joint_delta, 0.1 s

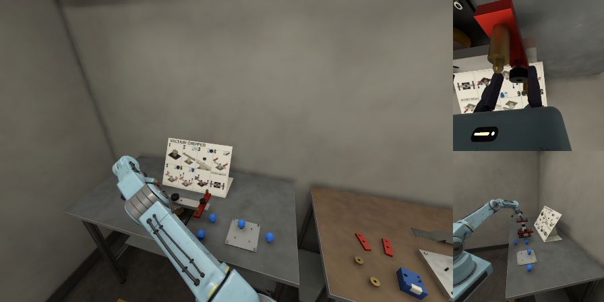R joints -14 70 -27 37 -13 74 34, 812 28 129, 23 -29 -93, 77 63 -1, 44. Torso joints 584. Base. Camera 11 129 747, 68 -54 -50, -62 -79 0

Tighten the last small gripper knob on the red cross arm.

R502502505492499499485500 B500500500
